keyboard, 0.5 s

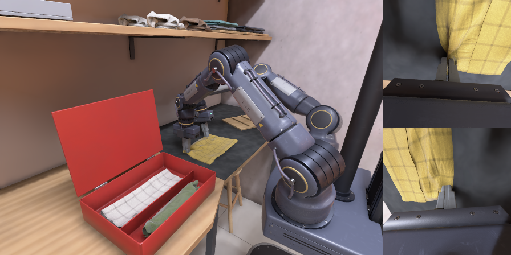R 88 453 1025, 25 95 -17, -78 30 54, 0. L -11 457 855, 2 100 -2, 83 -3 -56, 3. Base. Camera 471, 1 38 93, 100 -2 0

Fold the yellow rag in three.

R> d2 f1 s2 z3 L> d3 s1 z3
